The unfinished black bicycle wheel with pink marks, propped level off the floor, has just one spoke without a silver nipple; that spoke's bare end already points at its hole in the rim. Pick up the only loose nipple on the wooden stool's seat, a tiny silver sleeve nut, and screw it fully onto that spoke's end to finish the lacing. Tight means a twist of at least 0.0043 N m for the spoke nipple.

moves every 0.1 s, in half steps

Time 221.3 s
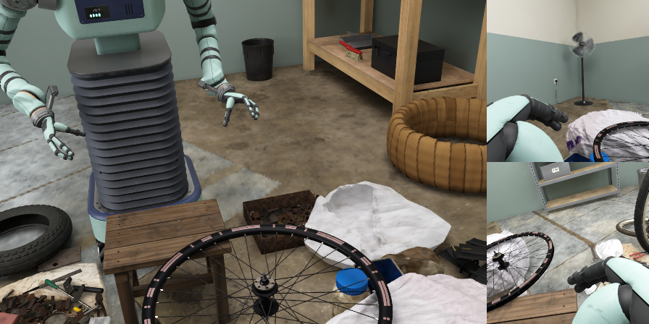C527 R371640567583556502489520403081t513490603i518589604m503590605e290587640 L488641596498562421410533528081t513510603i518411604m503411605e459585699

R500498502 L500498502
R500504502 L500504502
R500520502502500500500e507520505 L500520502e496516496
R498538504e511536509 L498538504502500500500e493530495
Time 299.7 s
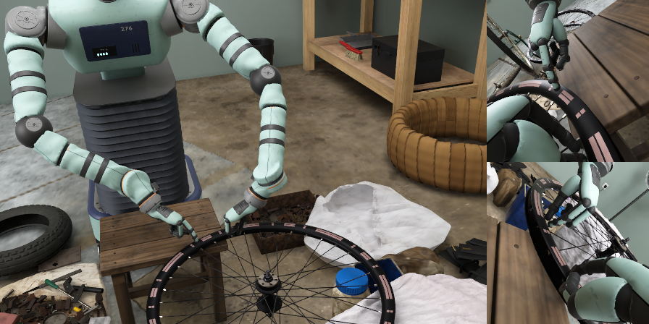C527 R442701528510599495588489453000t528565579i524592602m505534554e355618544 L481701532493598516589499546000t513469604i513453605m505463563e509608587

L490506499506496501500
Ri499497501 L484500498
L481498496
L479498494
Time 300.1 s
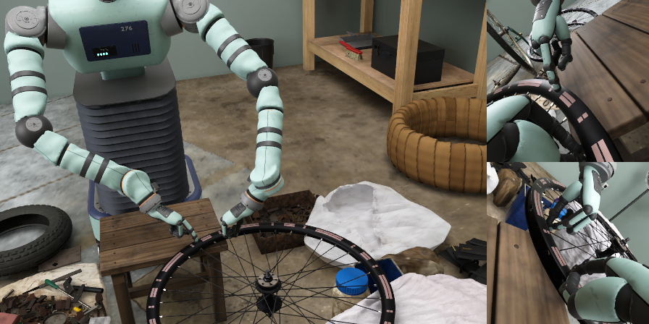C527 R442701528510599495588489453000t528565579i524592602m505534554e355618544 L479701531492598518588498547000t512469604i514458604m505463563e506609586

L479498494i499494501
L479498494i499491503
L479498494i498488504
L483496494i499498501
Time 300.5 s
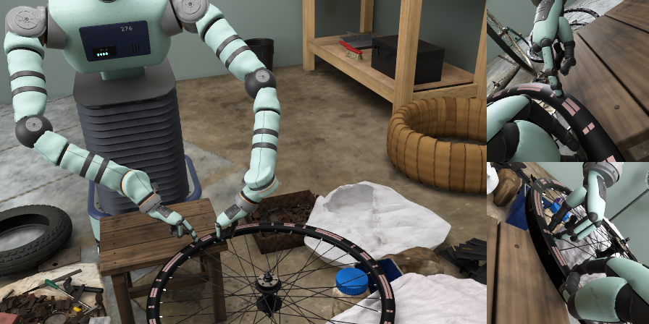C527 R442701528510599495588489453000t528565579i524592602m505534554e355618544 L475701530492598518588498547002t512471605i513450606m505463563e505609584

L487488495t501497500i500501500
L500482502
L528484513t501494499
Ri500496501 L549494521t500498499i500501499
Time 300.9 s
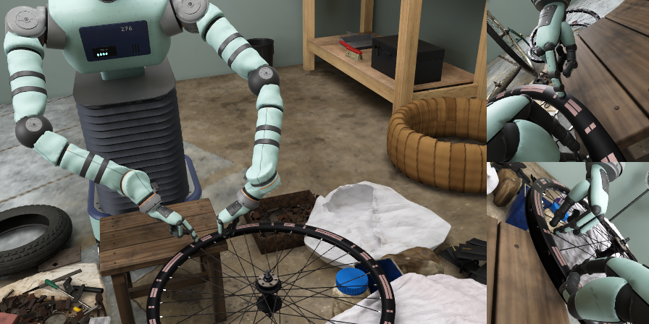C527 R442701528510599495588489453000t528565579i524593602m505534554e355618544 L478699531492598518588498547000t513468605i513452606m505463563e507607585

L534506516
L511512507t500501500
L494510501
Ri500495502 L484502498
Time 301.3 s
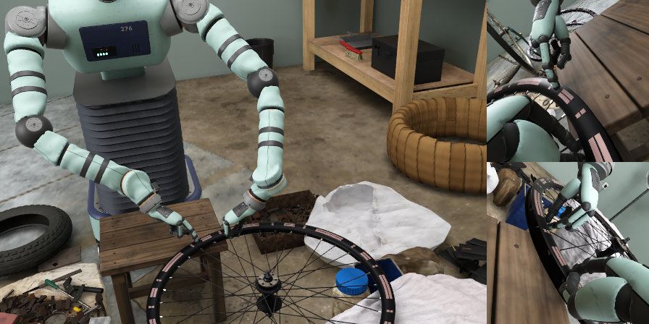C527 R442701528510599495588489453000t528565579i524592601m505534554e355618544 L480701532492598518588499547000t512469604i514453605m505463563e507609587

L481498496
L479498494
L479498494i499495502
L479498494i499492503
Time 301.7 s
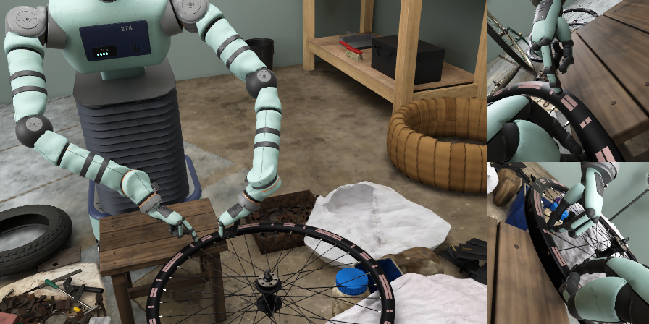C527 R442701528510599495588489453000t528565579i524592602m505534554e355618544 L477701531492598518588499547000t512470605i515459603m505463563e506609585

L479498494i498491504
L483494494i500498501
L489488495i500501499
L502482500t501497499
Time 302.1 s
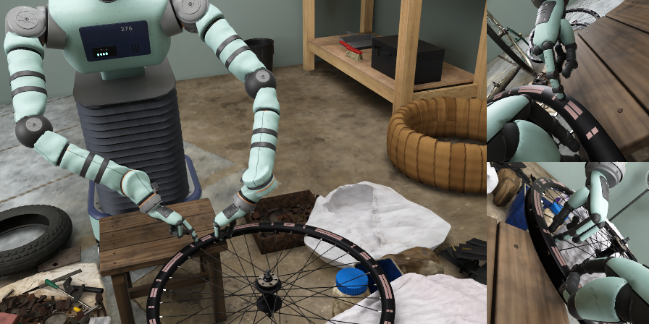C527 R442701528510599495588489453000t528565579i524592602m505534554e355618544 L474700529492598518588498547001t512471605i513452606m505463563e505609584

L525484511t501495499
Ri499495502 L547494521t501498499
L536506518
L513512509t500501500
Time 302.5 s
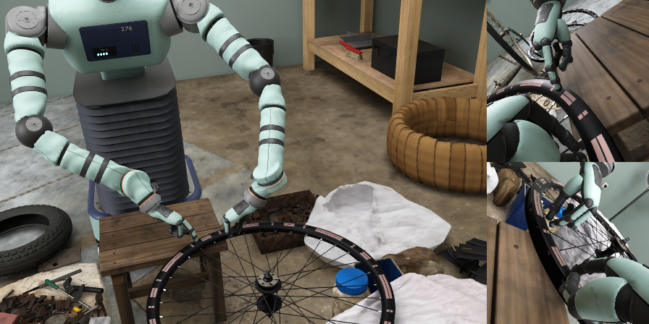C527 R442701528510599495588489453000t528565579i524592602m505534554e355618544 L481700532492598518588499547000t513468604i513452605m505463563e508609587

L492510501e482508488
L483502496
L481498494
Ri500496502 L479498494
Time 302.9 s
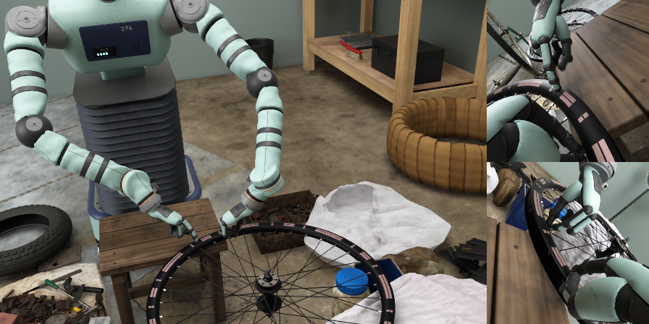C527 R442701528510599495588489453000t528565579i524592602m505534554e355618545 L478701531492598518588499547000t513469604i514457603m505463563e506609586

Ri500496502 L479498496i499495502
L479498496i499492503
Ri500496502 L481498494i499495502
Ri500497501 L483494494i500499500
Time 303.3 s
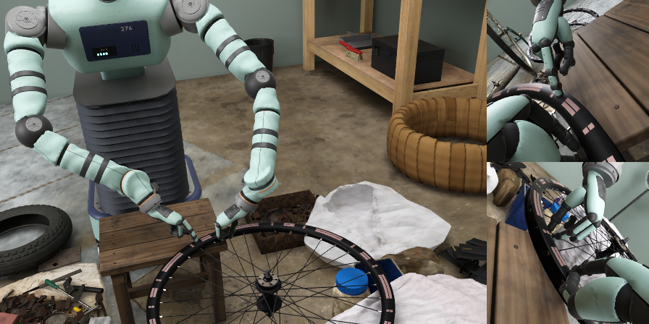C527 R442701528510599495588489453000t528565579i524592603m505534554e355618545 L475701530492598518588498547002t512472605i513451606m505463563e505609585

Ri500496501 L489488495t501497500i500501500
Ri499495502 L502482500
Ri500497501 L527484511t501495499
L549494521t500498500
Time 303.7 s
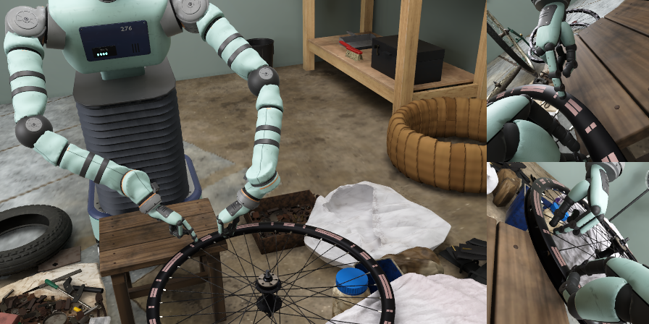C527 R442701528510599495588489453000t528565579i524592602m505534554e355618545 L478699531492598518588499547000t513469605i513452606m505463563e507608586

Ri500498501 L534506516
Ri500497501 L511514507t500501500
L494510501
Ri499496501 L484502498
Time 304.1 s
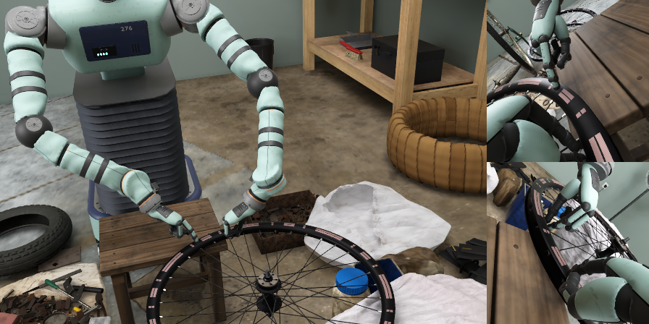C527 R442701528510599495588489453000t528565579i524593602m505534554e355618545 L480701532492598518588499547000t513469605i513453605m505463563e506610587

L481498496
L479496496
L477496495i499495501
L475496495i499493502e488500485
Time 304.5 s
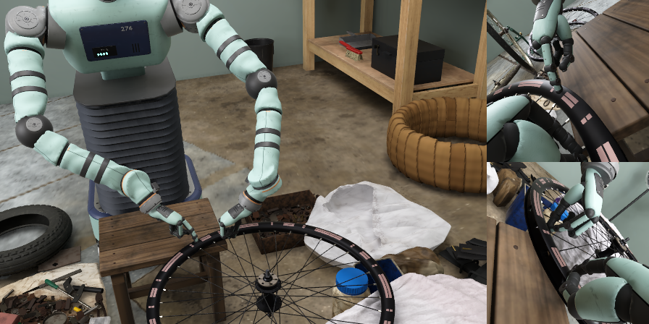C527 R442701528510599495588489453000t528565579i524592602m505534554e355618545 L477701530493598518588498547000t513470605i515460603m505463563e505610586

Ri500497501 L475496495t500499500i498490503
L479496494
L490488497i500499500
L502482502
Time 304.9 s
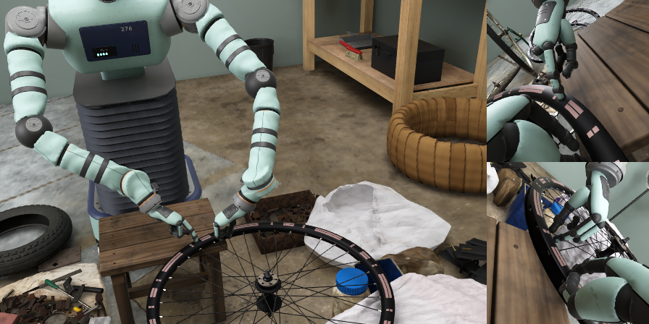C527 R442701528510599495588489453000t528565579i524593602m505534554e355618544 L474700529492598518588499547001t512471605i513451606m505463563e505609584

L525484511t501497499i500502499
Ri500496502 L547492521i500501500
L534496516
L513496507
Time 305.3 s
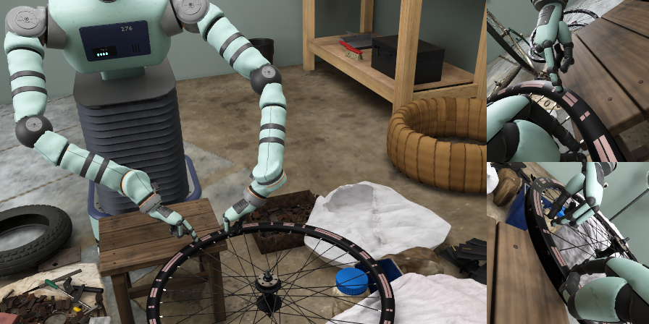C527 R442701528510599495588489453000t528565579i524593602m505534554e355618544 L481699532492598518588499547000t513468604i513452606m505463563e509607587

Lt500501500
hold
L498500502
L498506504
Ri499496501 L496512504
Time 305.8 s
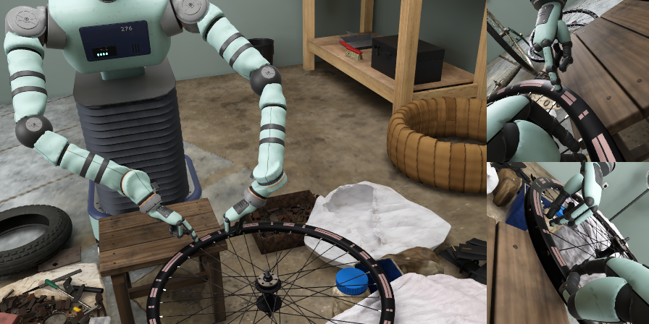C527 R442701528510599495588489453000t528565579i524593602m505534554e355618544 L481700533492598518588499547000t513469604i513452606m505463563e508608587

L490508501
Ri499495501 L483502496
L481498494
L481498494
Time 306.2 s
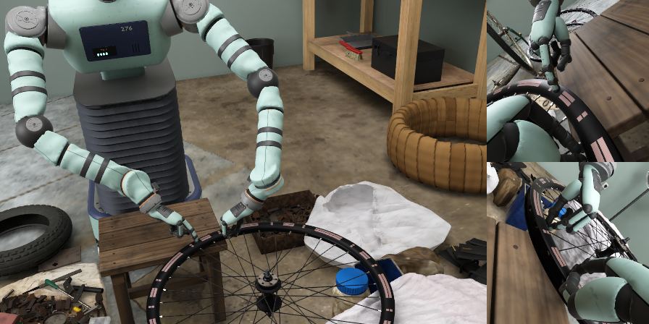C527 R442701528510599495588489453000t528565579i524592601m505534554e355618544 L479701532492598518588498547000t512469604i514457604m505463563e507609586

Ri500494502 L479498494i499495501
L479498494i498491502
L479498494i498488504
L483494494i499497501
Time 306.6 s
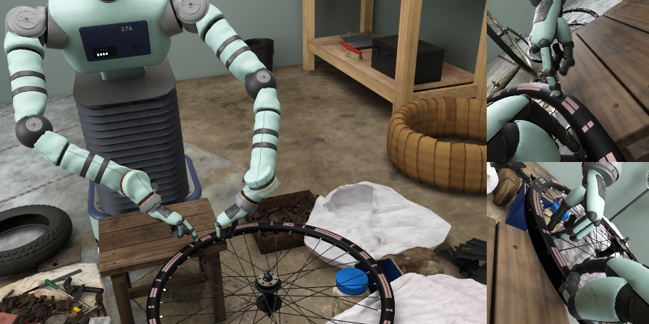C527 R442701528510599495588489453000t528565579i524592601m505534554e355618544 L475701530492598518588498547001t512471604i513451606m505463563e505610585

Ri499494503 L490488497i500501500
L502482502t501497500e507488495
L527484511e517488504
Ri499495502 L547492521e516496516
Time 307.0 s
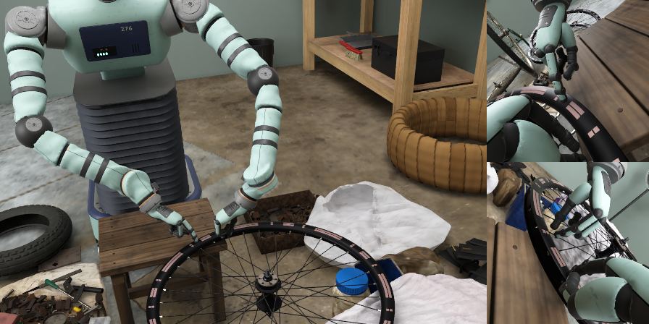C527 R442701528510599495588489453000t528565579i524592602m505534554e355618544 L476699530492598518588498547000t513469604i513452606m505463563e508607585

L534506518t501500500e501508510
Ri500496502 L513512507t500501500
L492510501
L483502496
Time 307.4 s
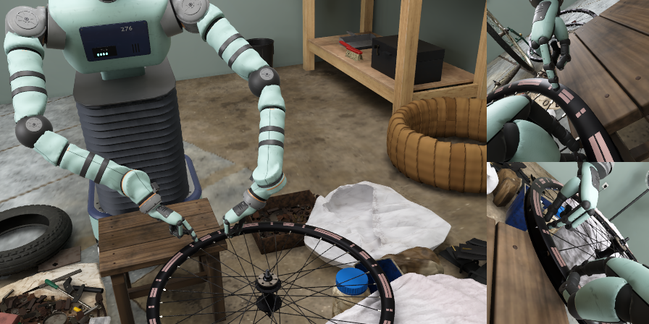C527 R442701528510599495588489453000t528565579i524592603m505534554e355618544 L480701532492598518588499547000t513469604i513452606m505463563e507609587

Ri499493502 L481498494
Ri499493502 L481498494
L479498494
Ri500495501 L479498494i499492502
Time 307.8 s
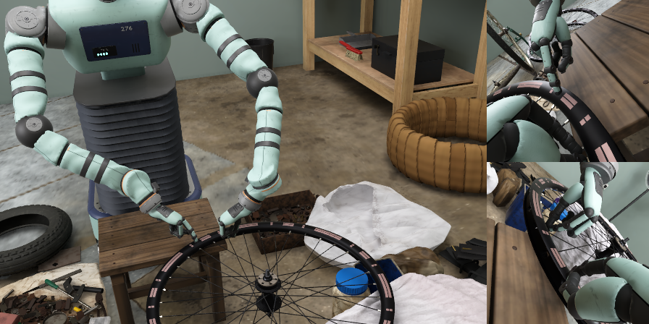C527 R442701528510599495588489453000t528565579i524591603m505534554e355618544 L477701531492598518588498547000t512470605i515460603m505463563e506609585

Ri500496501 L479498494t500499500i498489504
Ri500497500 L483494494i499498501
L489486495i500501500
L502482502t501497499
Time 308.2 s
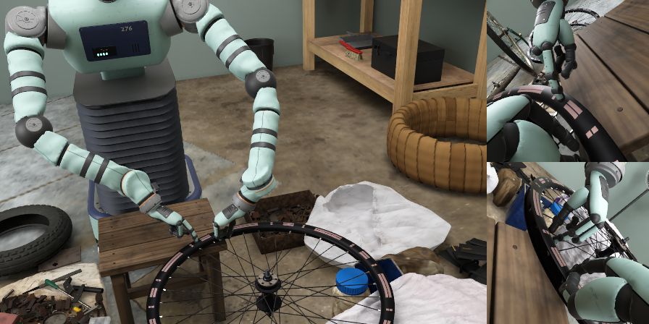C527 R442701528510599495588489453000t528565579i524592601m505534554e355618544 L474700530492598518588498547002t512472605i513451606m505463563e505609584

Ri499495502 L528484513
L549494521t501499500
L534506516
L511514509
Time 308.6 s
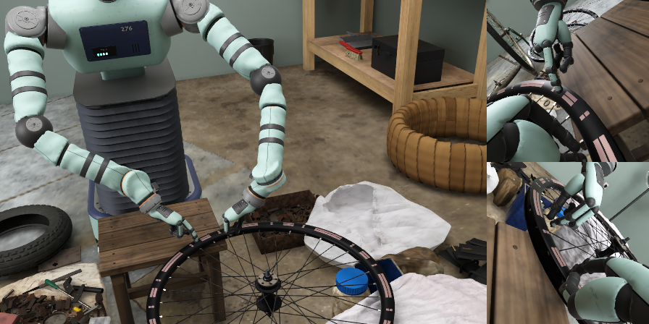C527 R442701528510599495588489453000t528565579i524592601m505534554e355618544 L481700532492598518588499547000t513469604i513452606m505463563e508608587

L492508499
L483502496
L481498496
Ri500495502 L481498496
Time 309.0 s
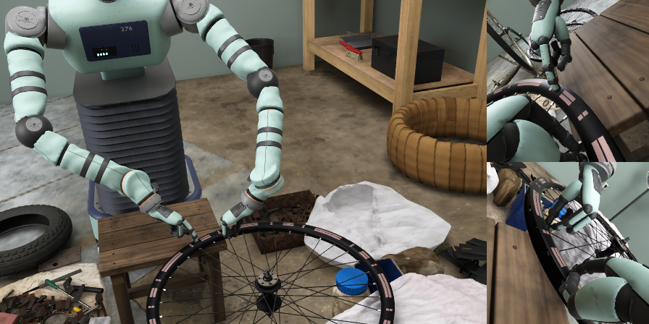C527 R442701528510599495588489453000t528565579i524592602m505534554e355618544 L479701532492598518588498547000t513469605i514455605m505463563e507609586

L479498494
L477496495i499494502e486500485
L477496495i499490503e488500485
L481496494i499494501e489502489
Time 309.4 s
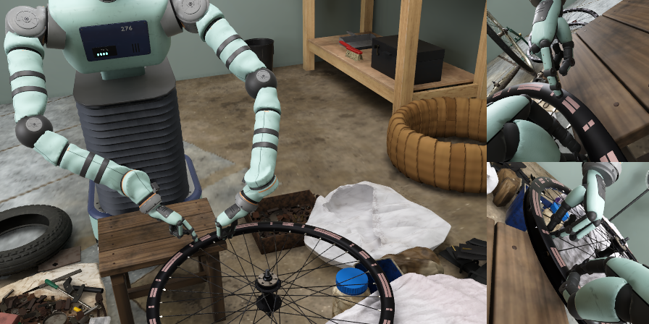C527 R442701528510599495588489453000t528565579i524592602m505534554e355618545 L475701530492598518588498547000t513470605i514454605m505463563e505609584

L490488497i500499500e497498494
L502480502i500501499
Ri499496502 L527484511t501497499
L549494521i500501500
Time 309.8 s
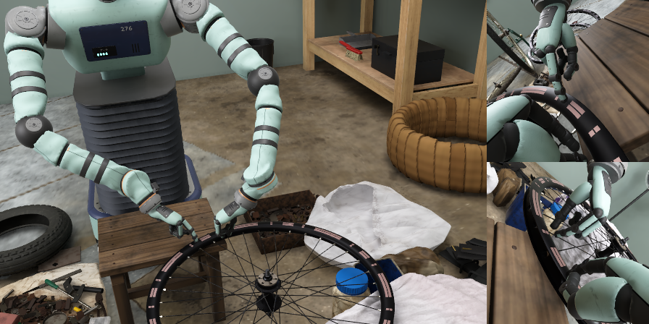C527 R442701528510599495588489453000t528565579i524592602m505534554e355618545 L476699530492598518588498547000t513469605i514452605m505463563e508607585

L536506518
L511512507t500501500
Ri500496501 L492510499
Ri500497501 L483502496
